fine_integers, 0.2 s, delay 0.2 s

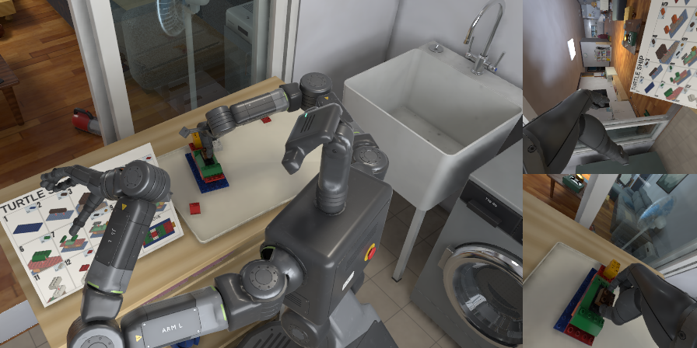R 535 -174 119, 0 0 -100, 87 -50 0, 16, tips 15 25 124, 15 66 125, 6 45 62, -10 43 56, -22 42 51. L 425 371 412, 37 69 -63, -92 36 -15, 96, tips 15 12 123, 21 -106 124, 4 -106 125, -13 -107 122, -28 -104 102. Base. Camera -268 670 1201, 40 -57 -72, -80 -60 4
53524,-17364,11902,27175,15714,-80,1569,1488,2483,12425,1484,6588,12524,634,4518,6247,-989,4337,5569,-2179,4172,5077,42518,37080,41174,-13617,18413,4722,9600,1507,1203,12307,2108,-10567,12423,401,-10620,12530,-1251,-10690,12154,-2811,-10437,10222,0,0,0

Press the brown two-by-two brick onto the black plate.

53635,-17602,11693,27170,15655,-17,47,1593,4152,11954,1738,4944,12057,634,4448,6321,-1001,4369,5548,-2140,4172,5075,42528,37134,41151,-13618,18398,4705,9600,1507,1203,12307,2108,-10567,12423,401,-10620,12530,-1251,-10690,12154,-2811,-10437,10222,-5,-5,1
